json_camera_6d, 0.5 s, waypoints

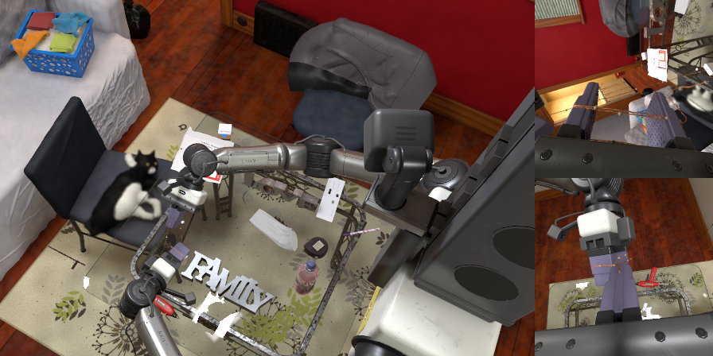R -238 112 1254, -41 90 13, -88 -43 19, 0. L -237 207 1315, 41 -47 78, -47 63 62, 54. Base. Camera 2482, 6 -51 -86
{"right": {"position": [-0.238, 0.112, 1.254], "rotation": [-0.224, 0.038, -0.974, -0.884, -0.428, 0.187], "gripper": 0.000}, "left": {"position": [-0.237, 0.207, 1.315], "rotation": [0.785, 0.618, -0.039, -0.467, 0.632, 0.619], "gripper": 0.054}, "base": [0.000, 0.000, 0.000]}

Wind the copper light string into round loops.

{"right": {"position": [-0.240, 0.118, 1.249], "rotation": [-0.107, -0.321, -0.941, -0.618, -0.720, 0.316], "gripper": 0.000}, "left": {"position": [-0.337, 0.140, 1.308], "rotation": [0.160, 0.687, 0.709, -0.983, 0.043, 0.181], "gripper": 0.054}, "base": [0.000, 0.000, 0.000]}
